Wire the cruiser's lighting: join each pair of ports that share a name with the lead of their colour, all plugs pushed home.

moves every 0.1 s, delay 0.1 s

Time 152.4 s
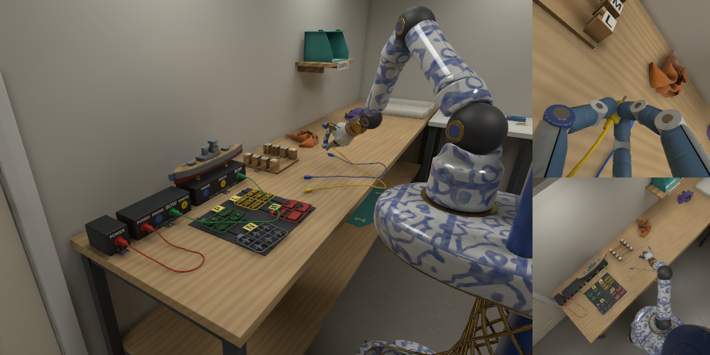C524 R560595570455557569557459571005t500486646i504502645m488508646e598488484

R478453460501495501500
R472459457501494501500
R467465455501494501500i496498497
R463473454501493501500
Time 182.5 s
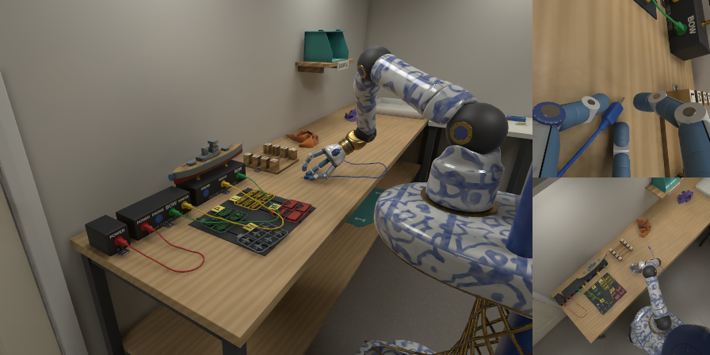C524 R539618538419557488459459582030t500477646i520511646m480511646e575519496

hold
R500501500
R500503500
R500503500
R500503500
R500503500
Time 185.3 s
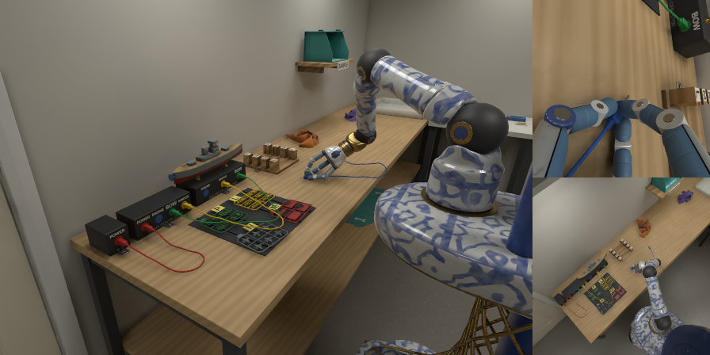C524 R540620538419558489460459582007t500487646i505503646m488509646e575521496

R497474500
R494457500t500505498i498499499m506495497
R491445499
R488440495500501500500
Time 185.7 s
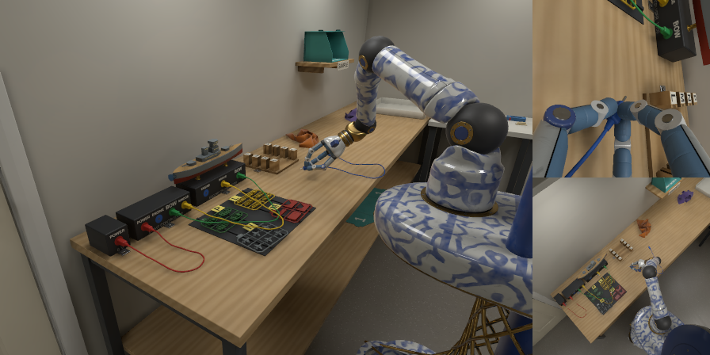C524 R537604538419558489460459582005t500487646i504502645m488509646e575509491

R485439492t500506497i497498498m507493496
R482439489500503501500t500507496i496497497m508493495
R479441485500504501500t500508496i495497497m509492494
R476443480500505501500t500507497i497498498m508493495
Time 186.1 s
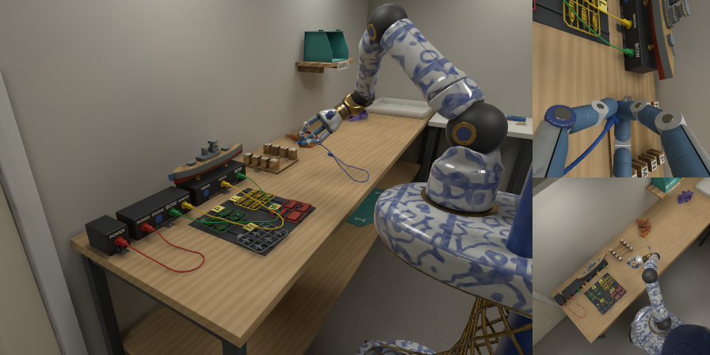C524 R530579533418557493464459584005t500487646i504502645m488509646e576490476

R473446477500505501500t500505498i499499500m506494497
R470450474500506501500t500506497i498499499m506493496
R468453470500507501500t500507496m507493495
R465457466500507501500t500506497i499499499m506493496
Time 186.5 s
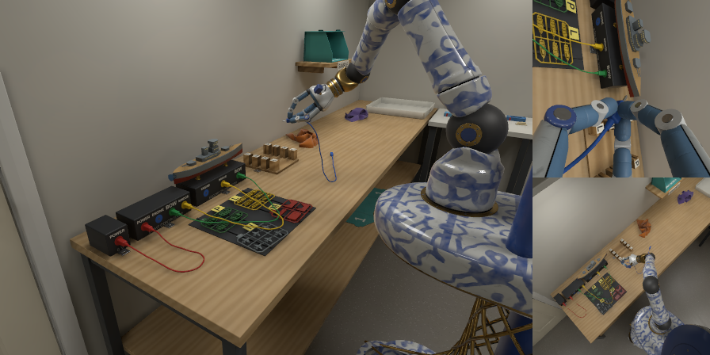C524 R518557523417556501472458587005t500487646i504502645m488508646e580475457

R463462463500507501500
R461468461500508501500
R459472458500509502500
R458478456500510502500
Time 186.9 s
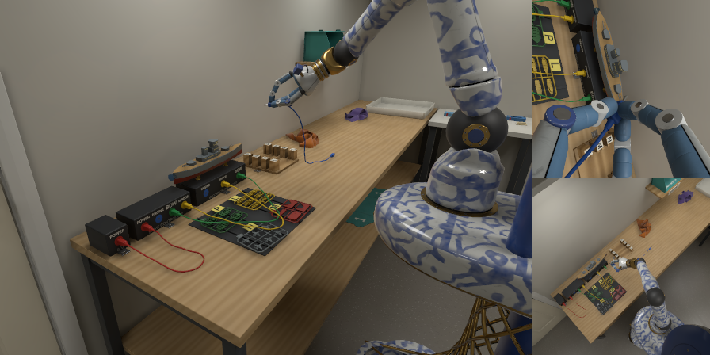C524 R502543507417555510483458589005t500487646i504502645m488508646e588467441

R457483454500510501500
R456490454501510501500t500507496i498499499m507492495
R455495454501510502500t500508496i497498499m508491495
R457502455501510501500i496498498m509491494
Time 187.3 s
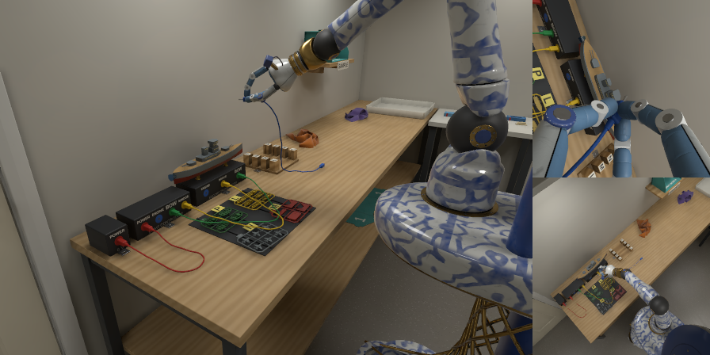C524 R481538486418552524499458591005t500487646i504502645m488508646e590465432

R459508457501509501500
R461515459501509501500t499509496i497498498
R461519460501509501500
R461523461501509501500
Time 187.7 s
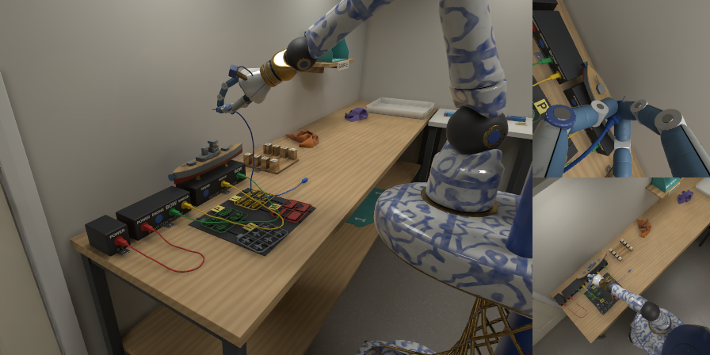C524 R466544471421552533509458590005t500487646i504502645m488508646e577469419

R462528463502509502500
R463535465502509502500
R464541467502508503500
R468547473501508502500
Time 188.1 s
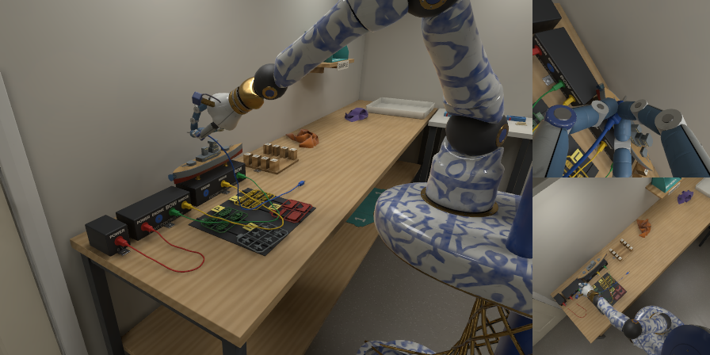C524 R449561454426551544522457588005t500487646i504502645m488508646e559486394

R471552478501507502500
R475556482501506502500
R479559486501505501500
R482561490501503501500
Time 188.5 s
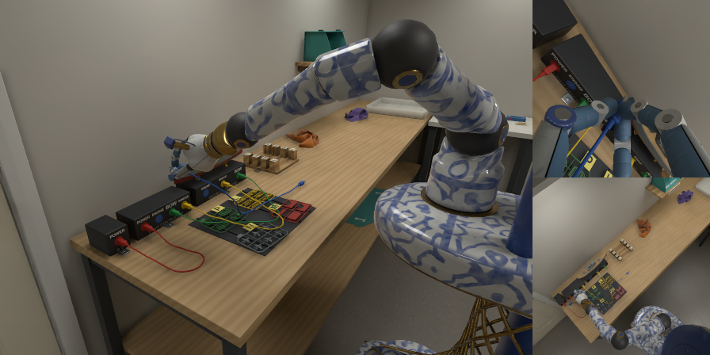C524 R440581447429550549529457585005t500487646i504502645m488508646e547513380

R486561494501502501500
R489557497t499509495i498498499m509490494
R493549500
R496539503
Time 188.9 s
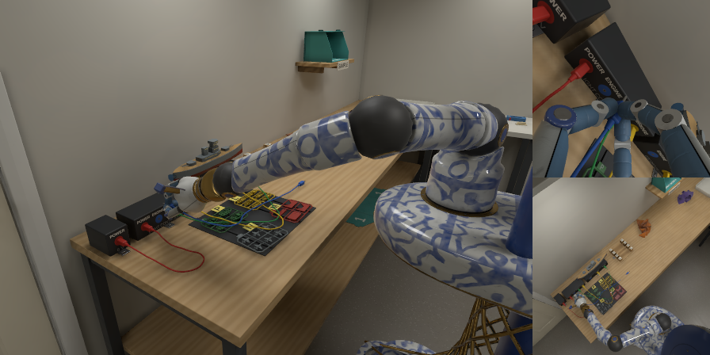C524 R435604445430549551531456584005t500487646i504502645m488508646e542536376

R498529502
R499517502t500505498i499500500m506492496
R500507501
R500501501t500506497
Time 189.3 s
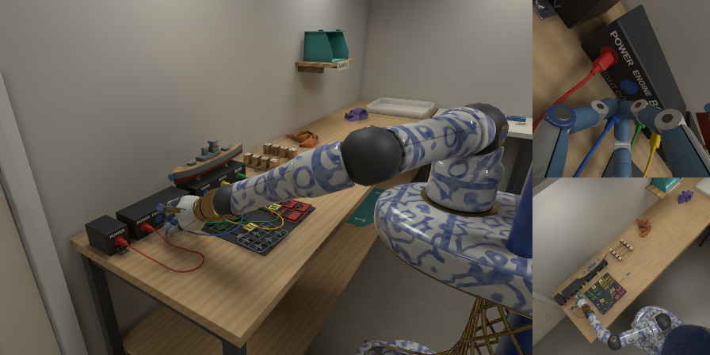C524 R434613445429549551531456584005t500487646i504502645m488508646e541544377

hold
hold
hold
R496498500t499508496i499499499m508491494
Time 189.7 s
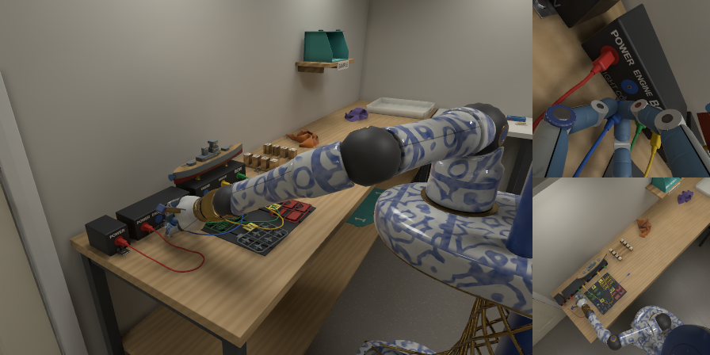C524 R434613445429549551531456584005t500487646i504502645m488508646e541544377

R493496500499499500500t499509496i497498498m509490494
R493497501t499509495m510490493
R496498502i497498498
R497500502t499509495
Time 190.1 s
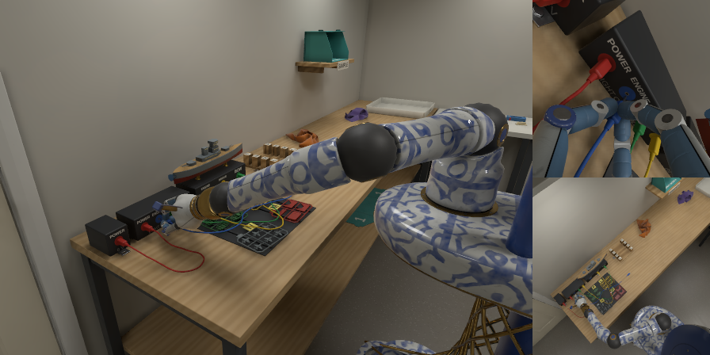C524 R432612446429549550530457585005t500487645i504502645m488508646e539543379

R497501503
R498502504
R498503504
R498502503
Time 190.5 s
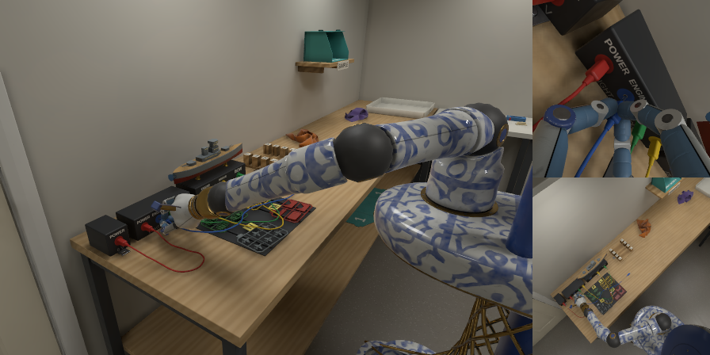C524 R431612447429549550530457585005t500487645i504502645m488508646e539544381

R497501503
R496499503
R496499503
R495500503t499511494m511488492
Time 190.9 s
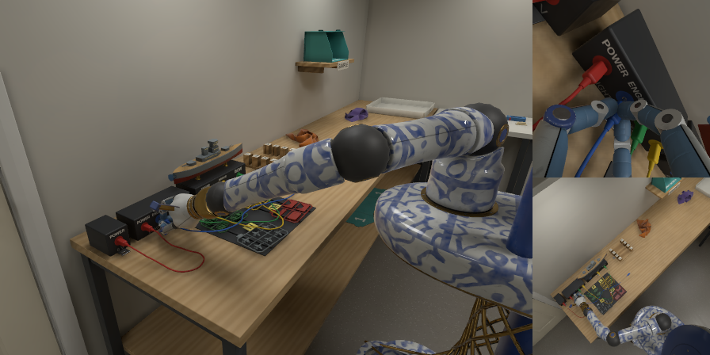C524 R430612448429549550530457585004t500487645i504502645m488508645e538544382

R495501504t499512494i496497498m513488491
R494500504t499514493i494496497m514487490
R495500504t499514493
R496500503t499513493i495496497
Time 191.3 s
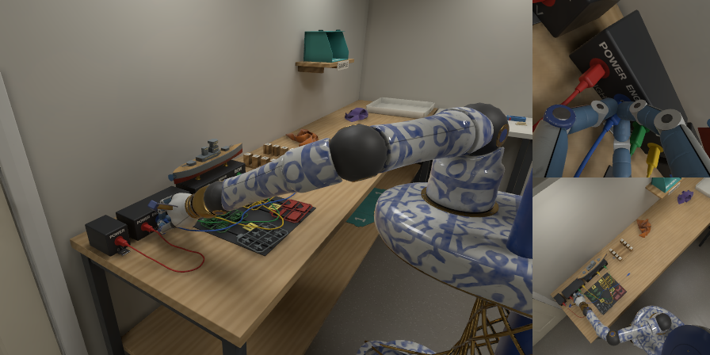C524 R429612448429549550530457585004t500487645i503501644m488507645e537545383

R496501503t499513493
Rt499513493i496497498
hold
Rt499510495i497498499m511491493
Rt500503498i499499499m504497498
R497501502t500499500i501500500m499500500
R498501502t500499500i502501500m499500500
Rt500498500m499500500
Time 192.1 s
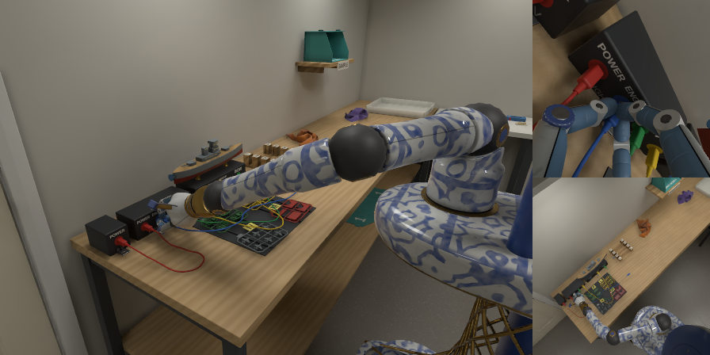C524 R428613449429549550530457585006t500486645i503501644m487508646e537545384

Rt500498500i503502500m498501500
R502500500t500497500i503502501m497501500
R505501497
R508502495501499500500i502501500m499500500
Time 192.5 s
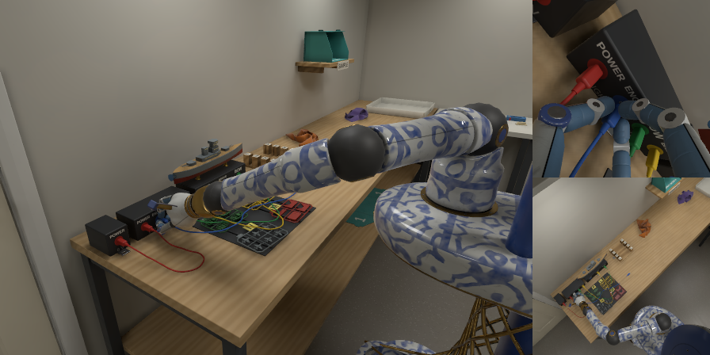C524 R429613448429549550530457585013t500482646i506503645m484509646e537545383

R509503494i508505501
R509503495500499500500t500501501i500501502m501500501
R507502496500499500500t500503501i499500502m503499501
R505501498i498499501m503498501
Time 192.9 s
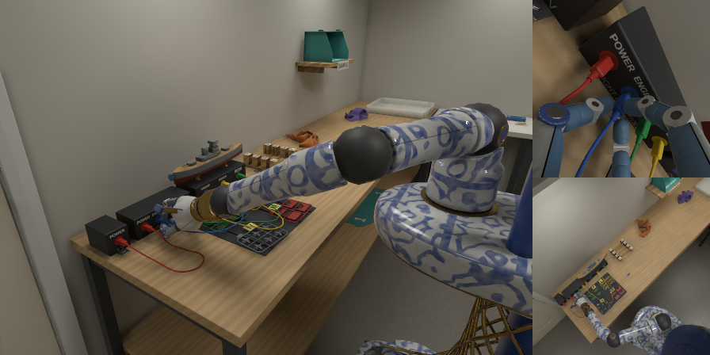C524 R432614447428549549529456585014t500483646i509505647m484509647e539544380

Rt500504500i495497500m504497500
R501500500t500505500i499500500m505497500
R500500500t500505500m505497500
R499500501t500505500m505497500
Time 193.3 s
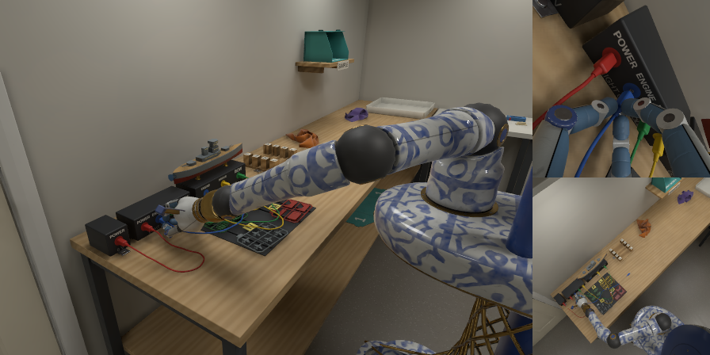C524 R433614446428549549528456585006t500488647i508505647m489506647e539544379

R498500502t500503500m503498500
R497499504t500504498i492495496m507496496
R495498505t500509495i486492492m513493492
R494498506t500513492i483490489m517490488
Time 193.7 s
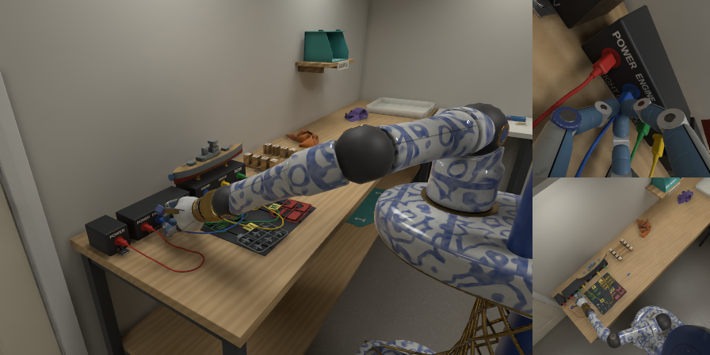C524 R432614447428549549528456585003t500490647i506504646m489505647e539544380

R493499506i485491490m518491488
R492499507t500509495i488492492m514493491
R491499508t500505498i493496496m509497495
R491499509
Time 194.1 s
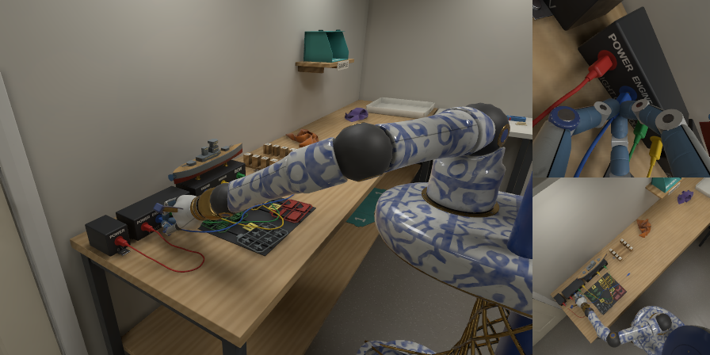C524 R431613447428549549528456585003t500489646i505503646m489504647e538543382

R491500509
R493500508500500501500
hold
hold
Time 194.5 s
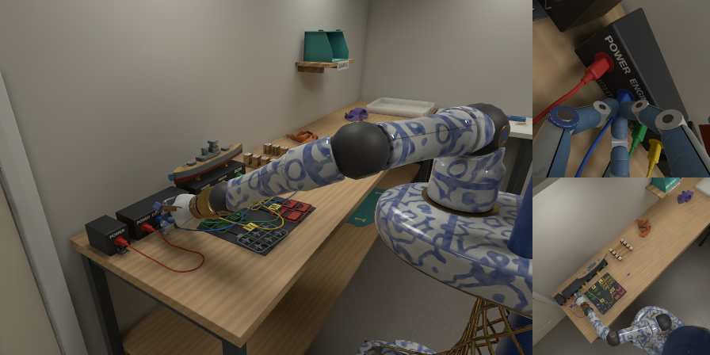C524 R431613448428549548528456586003t500489646i504503646m488504647e537543383

R497500505
R500500503
R502500502
R502500501t500505498i495497497m506498497
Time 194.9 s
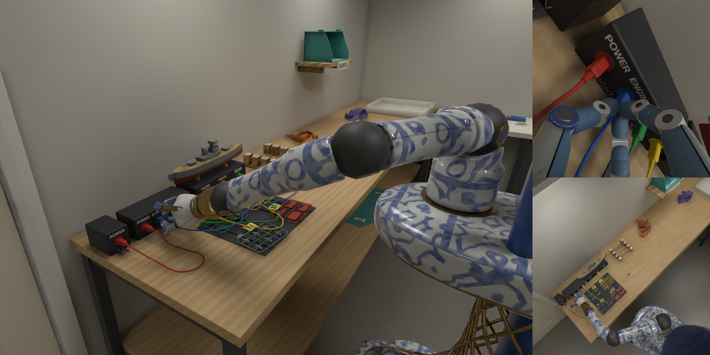C524 R431613448427549548528457586002t500488647i504503645m491504646e538543382

Rt500502499i499499500m501499500
R501501502t500500499i501501501m497500501
Rt500499500i502501501m496500501
Rt500498499i503502500m496501500
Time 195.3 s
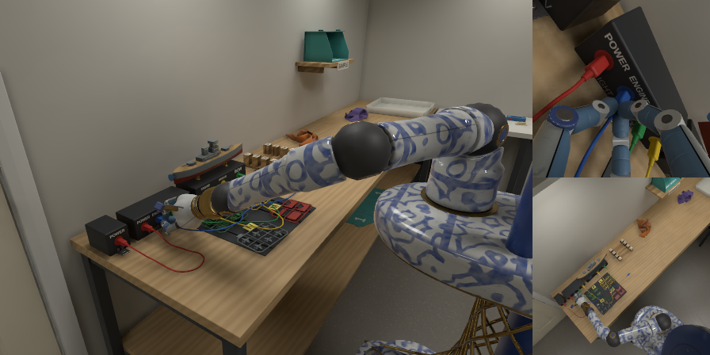C524 R432613448427549549528457585005t500487647i505503646m489504647e538543381

Rt500498500i503502500m496502500
Rt500495500i508505500m495504500
Rt500489499i514508500m492506500
Rt500489499m494505500
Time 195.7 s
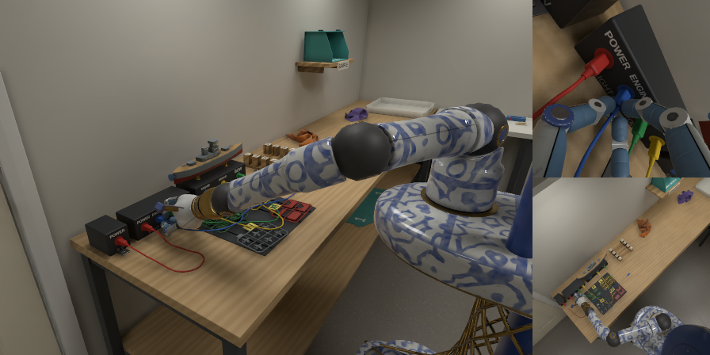C524 R432613448428549549528456585017t500481647i512507646m484508646e538543381

Rt500495500i508504501
Rt500500501
R501499499
R503498499t500502500
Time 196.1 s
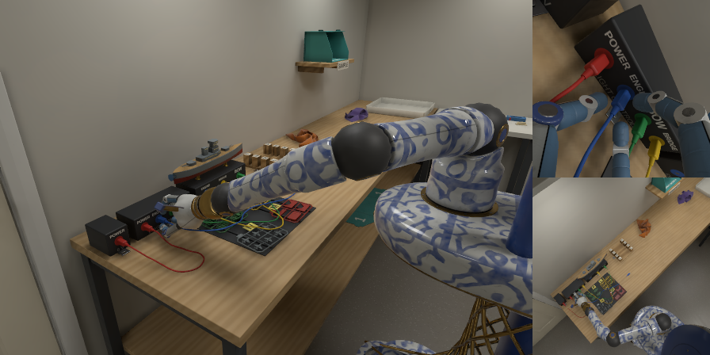C524 R432613448428549549528456585030t500476647i520511647m480511646e538543381

R509490499t500501500
R518481501500502500500
R532475508500510499500
R543474517499519499500
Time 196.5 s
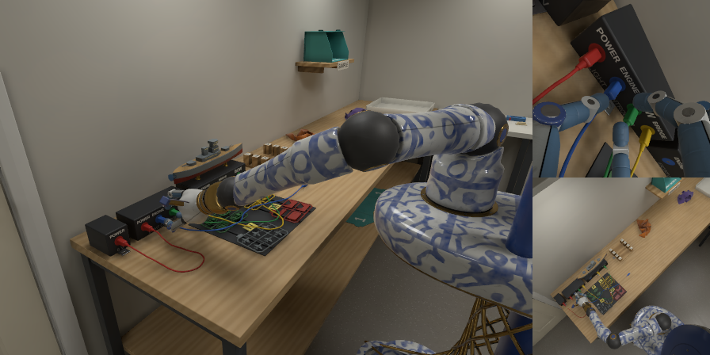C524 R439607449430549552532456584029t500477647i520511647m480511646e542536377

R549476525499524499500
R551480531499526499500
R551485535500527499500
R551489536500527499500e505510492
